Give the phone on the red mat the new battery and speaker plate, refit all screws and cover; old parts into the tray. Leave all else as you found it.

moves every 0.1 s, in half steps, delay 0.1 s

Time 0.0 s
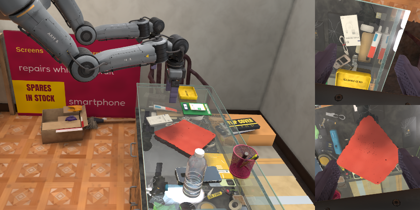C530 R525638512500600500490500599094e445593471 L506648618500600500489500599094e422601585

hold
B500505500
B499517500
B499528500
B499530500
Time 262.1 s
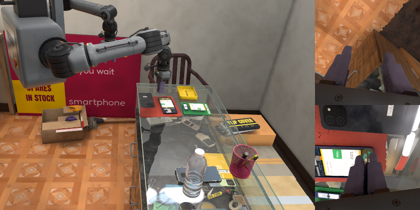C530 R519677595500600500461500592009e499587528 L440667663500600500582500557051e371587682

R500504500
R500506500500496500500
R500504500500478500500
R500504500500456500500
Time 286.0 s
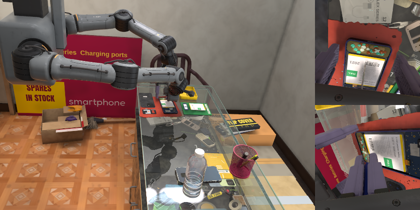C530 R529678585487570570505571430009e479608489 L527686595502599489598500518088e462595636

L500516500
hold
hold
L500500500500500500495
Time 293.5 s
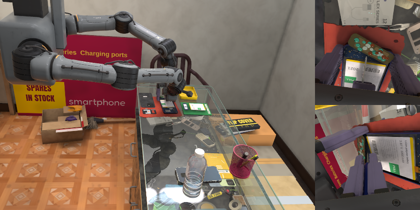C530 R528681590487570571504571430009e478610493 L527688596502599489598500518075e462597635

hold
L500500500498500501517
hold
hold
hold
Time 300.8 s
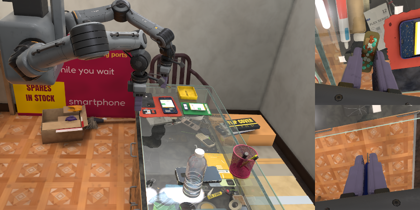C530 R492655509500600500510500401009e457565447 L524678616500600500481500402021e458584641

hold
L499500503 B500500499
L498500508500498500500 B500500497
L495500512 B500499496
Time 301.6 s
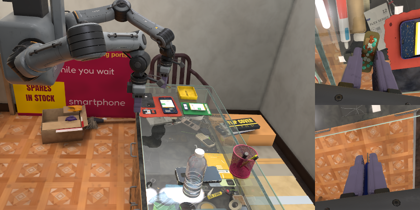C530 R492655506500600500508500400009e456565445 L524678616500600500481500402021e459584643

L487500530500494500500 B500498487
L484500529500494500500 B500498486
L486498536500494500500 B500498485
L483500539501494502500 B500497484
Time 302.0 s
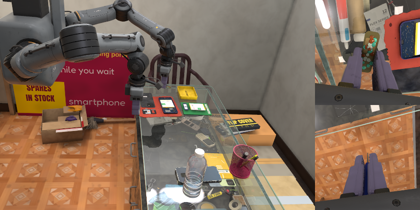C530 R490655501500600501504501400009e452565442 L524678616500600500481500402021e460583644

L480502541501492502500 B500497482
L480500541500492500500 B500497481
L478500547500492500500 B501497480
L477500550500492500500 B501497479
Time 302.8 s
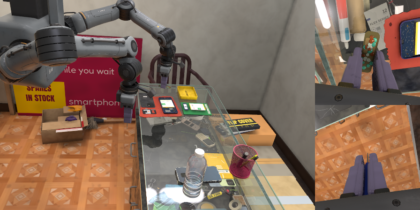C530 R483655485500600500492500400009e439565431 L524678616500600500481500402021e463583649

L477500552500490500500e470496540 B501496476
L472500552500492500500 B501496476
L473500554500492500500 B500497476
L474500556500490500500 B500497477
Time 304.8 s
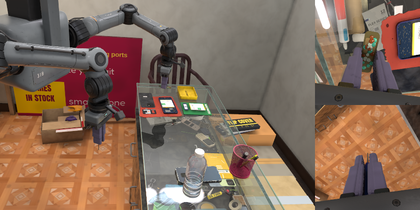C530 R462655450500600500463500407009e403565411 L524678615500600500480500402021e466591654

L495500512500498500500 B500499495
L498500505 B500499497
hold
hold
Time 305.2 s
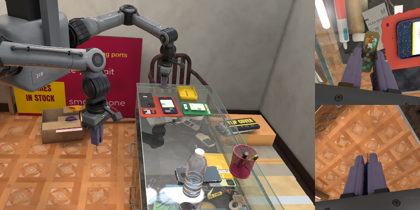C530 R460655448500600500461500408009e400565411 L524678615500600500480500402021e466592654

hold
hold
L498500504 B500500499
L496500509500498500500 B500499497
L493500516 B501499494
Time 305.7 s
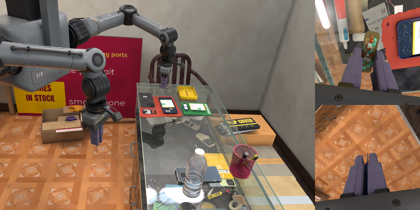C530 R460655448500600500461500408009e400565411 L524678615500600500480500402021e466592655

L488500519500496500500 B502499491
L486500524 B502499489
L487500526500496500500 B501499489
L485500527500494500500 B501498489
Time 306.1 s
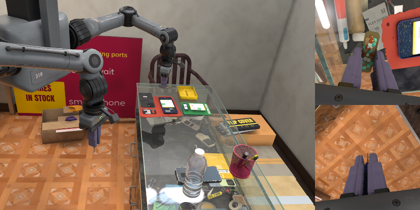C530 R458655445500600500459500409009e397565409 L524678615500600500480500402021e466595655

L486500524 B502498490
L489500518501498502500e485500511 B502499492
L494500515501498502500e493492504 B501499494
Le497494502 B500500496
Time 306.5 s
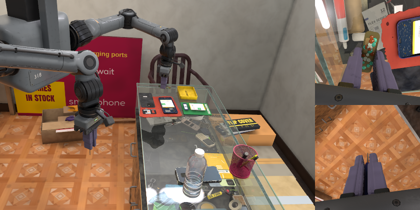C530 R456655442500600500456500410009e394565408 L524679614499600500480499402021e465597655

hold
L498500501
hold
hold
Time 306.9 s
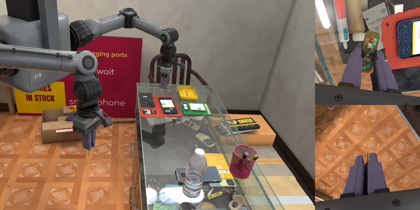C530 R455655442500600500456500410009e393565408 L524678615499600500480500402021e466596655

L515500498500496500500
L536500498500492500500e525484479
L558500497500488500500e537482468
L573502495502484499500e548480455
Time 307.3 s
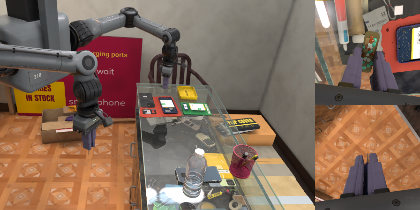C530 R455655442500600500456500410009e393565408 L526678615499600500482500402021e468594652

L584502494501482497500e556476441
L588502494499480498500e557478434
L585502496499480498500e553484431
L578502495501482497500
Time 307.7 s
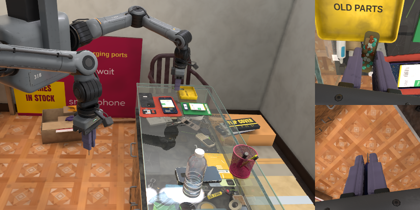C530 R455655442500600500456500410009e393565408 L545679613499600500496500400021e480590639

L560502496502486499500
L542500497502490499500
L522500499
L507500501
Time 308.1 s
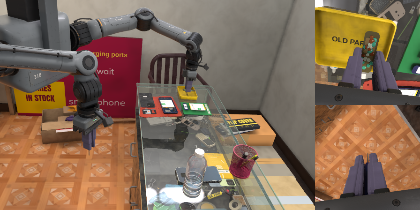C530 R455655442500600500456500410009e393565408 L559679612500600500508500400021e489589626

hold
hold
L500514500
L498530501e502522503
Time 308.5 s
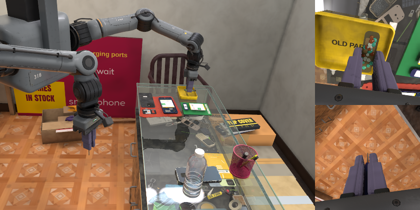C530 R455655442500600500456500410009e393565408 L560679612500600500508500400021e490589625

L497536499e501528506
L498532501e503520501
L500524500
L500516500
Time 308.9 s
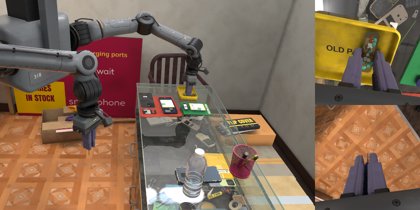C530 R455655442500600500456500410009e393565408 L560687612500600501508501400021e491594625

hold
hold
hold
L500500500498500501510
L500500500498500501507
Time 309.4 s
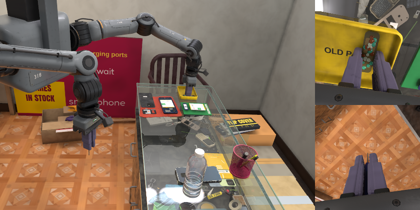C530 R455655442500600500456500410009e393565408 L560688612500600500508500400021e491595625

hold
hold
hold
hold
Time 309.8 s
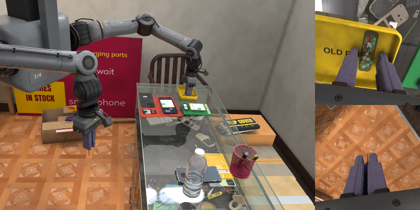C530 R455655442500600500456500410009e393565408 L560688612500600500508500400031e491595625

L500490500
L500472500
L494460497500498500540
L480456493500498500540
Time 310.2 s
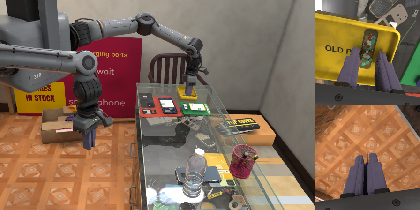C530 R455655442500600500456500410009e393565408 L560685612500600500508500400028e490594625

L456466488500498500540
L429484480500494500540
L412496474500492500540
L409498473500494500540
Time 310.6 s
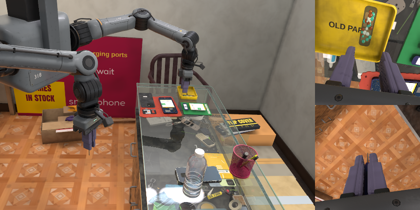C530 R455655442500600500456500410009e393565408 L550678609500600500511500401048e484591635

L412498474501494502500
L415498475499492503500
L425498478498494501500
L445498483498496501500
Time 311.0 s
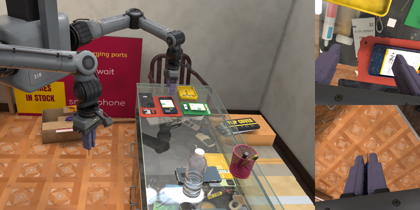C530 R455655442500600500456500410009e393565408 L531678604501600500516500401088e474595647

L466500489
L486500496
L497500499501500502500
hold
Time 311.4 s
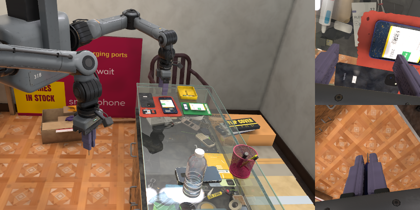C530 R455655442500600500456500410009e393565408 L522678601501600500518499402088e471597651

hold
L502500499
L502500496 B500500501
L504500491 B499500503
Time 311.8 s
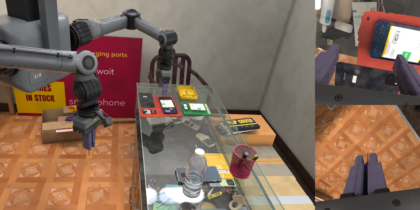C530 R455655442500600500456500410009e393565408 L522678601500600500518500402088e471597650

L505500488500502500500 B499501505
L505500488e508486491 B500501506
L507500484500504500500 B500501508
L511498478 B499501509
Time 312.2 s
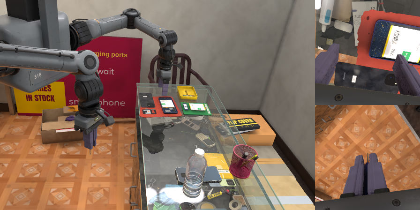C530 R456655443500600500457500410009e395565408 L522678601500600500519500402088e471595650

L510500476500504500500 B499501510
L510500474500506500500 B499502512
L512500468500506500500 B499502514
L514500467500506500500 B499502514
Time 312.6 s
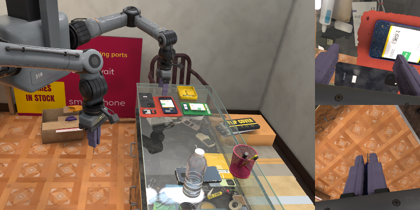C530 R459655446500600500459500409009e399565410 L522678601500600500518500402088e471592650

L513500465500506500500 B499502515
L515500462500506500500 B499502517
L516500459500506500500 B498502518
L517500456500508500500 B498503519
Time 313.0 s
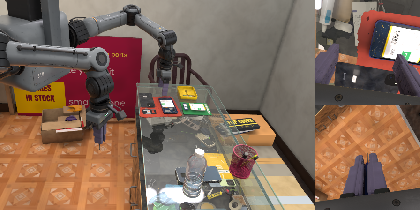C530 R463655450500600500464500407009e405565412 L522678601500600500518500402088e471590649

L516500454499508498500 B499503520
L518500455499508498500 B499503521
L521500451500508500500 B499503521
L519500448500508500500 B498503522
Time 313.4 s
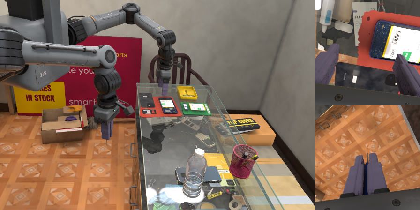C530 R469655458500600500470500405009e412565415 L522678602500600500518500402088e470588649

L519500448500508500500e530486455 B498504523
L519500448500510500500 B499504523
L521498447500510500500 B499503523
L520498443498510501500 B499503524
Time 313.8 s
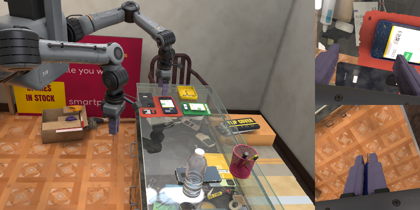C530 R474655466500600500477500403009e421565420 L522678602500600500519500402088e470586647

L519500444498510501500 B499504524
L519500448500508500500 B499504524
L521500447500508500500 B499504524
L519500444500510500500 B499504524
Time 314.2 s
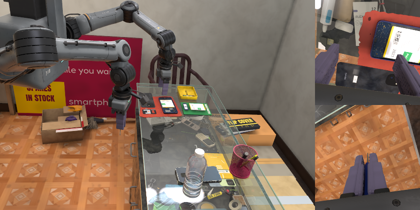C530 R479655475500600500484500401009e430565425 L522677602500600500519500402088e468585646

L517500445499510498500 B499504523
L519500448499510498500 B499504523
L519500448500508500500 B499503523
L519500448500508500500 B499503523
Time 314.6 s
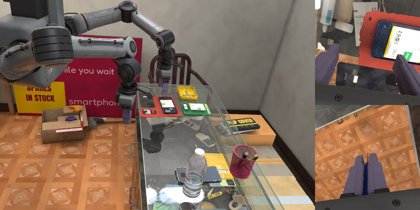C530 R483655485500600500491500400009e438565431 L522678602500600500519500402088e466585645

L517500449500508500500e519494457 B499504522
L515500453500508500500 B499504521
L516500454500508500500 B499503520
L516500454500508500500 B499503519
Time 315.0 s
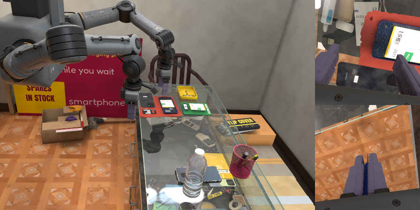C530 R487655492500600500497500400009e445565437 L522678602500600500519500402088e464585642

L514500455500508500500 B499503518
L513500463500508500500 B500503517
L512500464500506500500 B500502517
L513500465500504500500 B499502515
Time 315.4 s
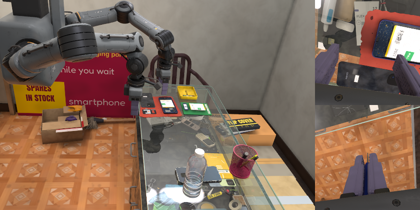C530 R489655501500600500504500400009e451565442 L521678603500600500519500402088e462585640

L512500468500506500500 B499502514
L509500472 B500502513
L510500476501504497500 B500502511
L508500477500504500500 B500502509
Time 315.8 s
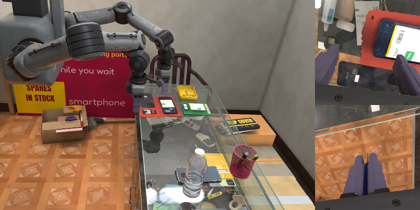C530 R491655507500600500508500400009e455565446 L521678603499600500520500402088e460586638

L504500482500504500500 B500502508
L505500484 B499501507
L505500488500502500500 B499501506
L501502490 B500500504
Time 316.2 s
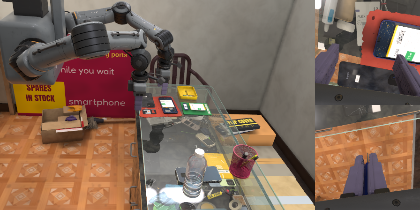C530 R492655511500600500511500401009e458565449 L521677603500600500520500402088e459586638

L502500495 B500500502
hold
hold
hold
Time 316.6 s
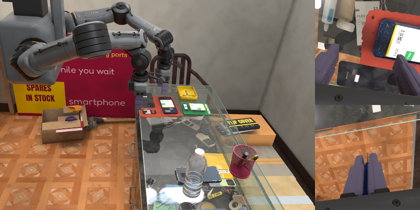C530 R492655512500600500512500401009e458565450 L521678603500600500520500402088e459586637

hold
R512506514505500502500 L511504482
R527512531513500502500 L523510459
R543518547520500503500 L536518438500502500500
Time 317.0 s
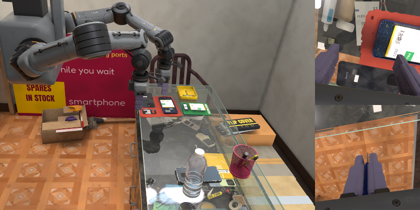C530 R493656513499600501512502401009e459565450 L522678602500600500520500402088e460587635

R554522564525500504500 L542520428
R561526571529502507500 L535518436
R566528575532502505500 L527512455501502497500
R568528579532500505500 L515506478
